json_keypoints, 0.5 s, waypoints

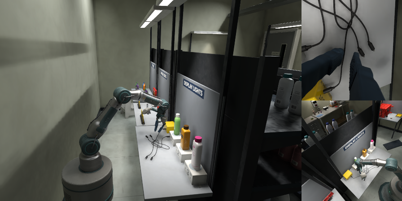R 587 -152 80, -6 23 -97, -30 93 24, 19. Base. Camera -543 -1043 776, 73 62 -29, 65 -76 2
{"arm": {"points": [594.8, -179.1, 196.6, 593.1, -169.9, 75.4, 581.6, -133.8, 84.6]}, "base": [0.0, 0.0, 0.000]}

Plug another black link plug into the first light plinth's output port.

{"arm": {"points": [601.8, -121.1, 199.8, 585.8, -109.1, 79.9, 556.3, -86.9, 92.4]}, "base": [0.1, -0.1, 0.000]}
